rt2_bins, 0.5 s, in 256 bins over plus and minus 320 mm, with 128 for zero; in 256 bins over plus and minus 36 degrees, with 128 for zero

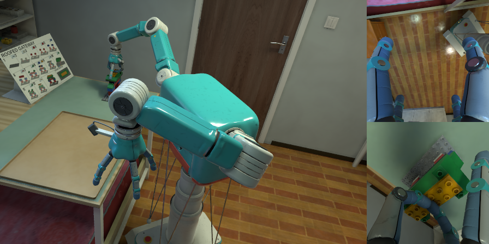R 147 -774 913, -1 -2 -100, 81 -59 1, 0, tips 0 -4 108, 88 0 116, 0 6 110, -89 0 115. L 450 318 1179, 0 0 -100, 1 -100 0, 126, tips 0 73 123, 73 0 123, 0 -73 123, -73 0 123. Base. Camera 631 818 1702, -45 -70 -55, -88 46 14

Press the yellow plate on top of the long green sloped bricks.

0 128 128 135 128 128 128 255 128 128 128 127 128 128 128 128 128 131 128 130 128 128 128 128 128 128 0 128 128 128 128 128 128 128 128 128 128 128 128 128 128 128
